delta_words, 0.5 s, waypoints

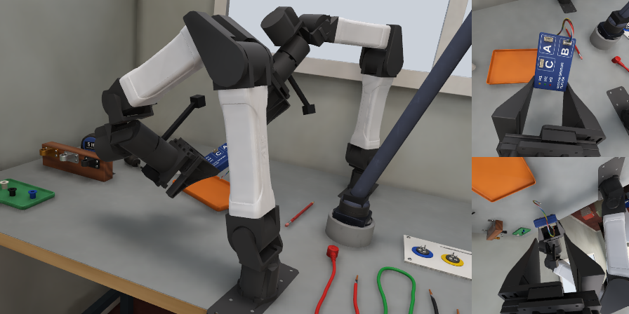R 65 187 833, -55 74 -39, 57 -2 -82, 48. L -30 280 783, 62 62 49, 54 12 -83, 55. Camera 409, 3 31 95, 99 -10 0

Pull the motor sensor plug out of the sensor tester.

R left 21 down 19 near 31 tipaway 2 ccw 2 tipleft 2 L right 0 close 10
